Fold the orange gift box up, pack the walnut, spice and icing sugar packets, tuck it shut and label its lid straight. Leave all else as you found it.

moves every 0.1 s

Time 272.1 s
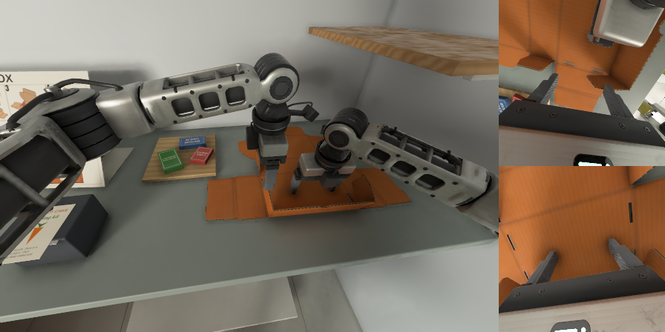C540 R544598344498597523599500511095e600556287 L511578340499599512512512401085e443533314 E506540

L498518515
L499513509502500501514
L499501506499500501500
L499494508495501500509
L497494527495500500500
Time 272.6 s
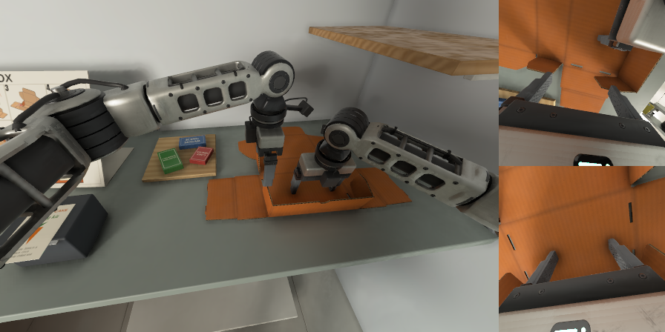C540 R544597344498597523599500511095e600556287 L510577346499600508511508401106e445533314 E506540

L496502542495500500504
L496511543496500500500
L497517535497500499500
L498524520498500499500
L499527506e503510500
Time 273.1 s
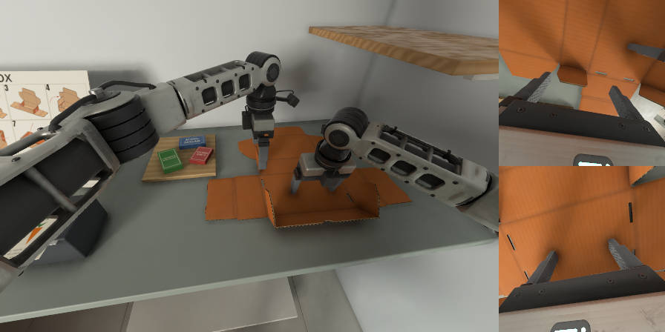C540 R544598344498597522599500511095e600556287 L508583363500600499512499401110e456534314 E506540

L501517496e494504501
Re500502499 L502502491500500500500e492500501
L502489487497500500500
L502484483493500499500
L503486482492500499500
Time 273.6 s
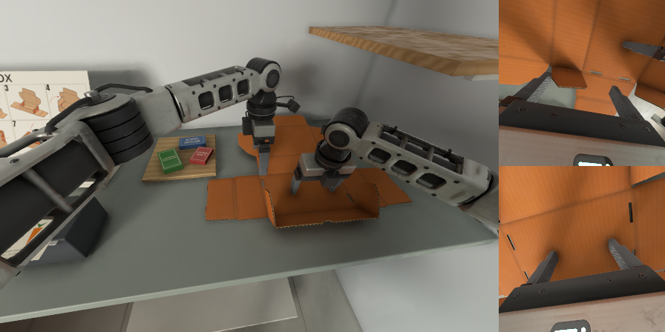C540 R544598344498597522599500511095e600556287 L508583358501600496512496401110e453534314 E506540

L503491483492501500500
L503496482492501500500
L503497482492501499500
L503499481492500499500
L503501481492500500500
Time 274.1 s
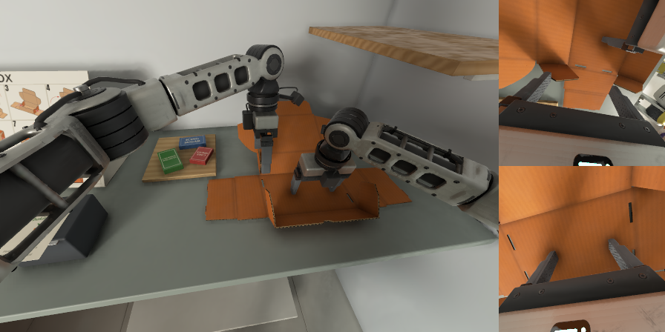C540 R544598344498597522599500511095e600556287 L509577351502599489512488401110e452533314 E506540

L502503481491501500500
L502504481491501499500
L503508478491500499500
L503511475492500500500
L503516476493500500500
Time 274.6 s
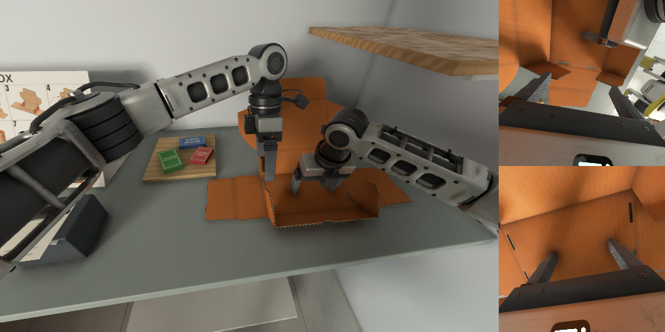C540 R544598344498597523599500511095e600556287 L511576341503598481512481403110e449535314 E506540

L502519479e493510500
L501518484e495509500
L500515490496501500500
L499514496499500500500
L499515500502500500500
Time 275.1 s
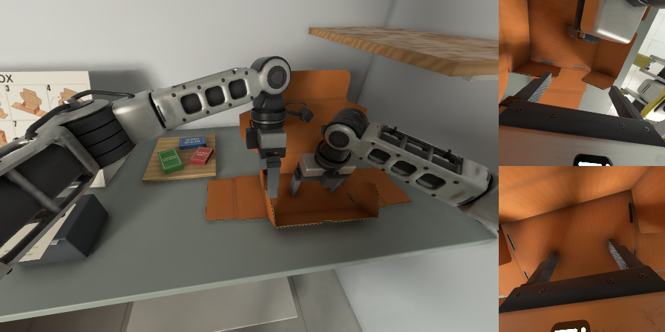C540 R544598344498597523599500511095e600556287 L512579333503598481511481402109e445537314 E506540

L499515501504500501500
L499515503505500501500
L498512510505500502500
L497511517506500502500
L496512522508500502500
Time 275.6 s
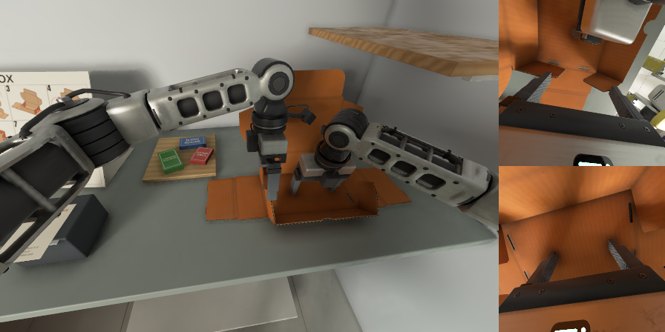C540 R544598344498597523599500511095e600556287 L511579335502600493511493401110e444536315 E506540

L496515522507500502484
L498519515504499502500
L499520506502500501483
L500522503
L500521501500500501486
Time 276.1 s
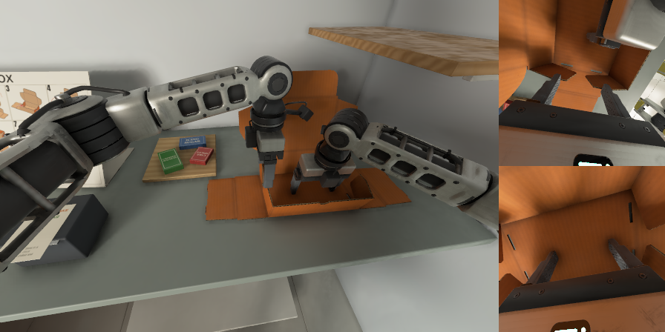C540 R544598344498597523599500511095e600556287 L511580341501600501511501401077e444535315 E506540

L500522501
L500521501499500501488
L501522500497500501500
L501520500
L501520500
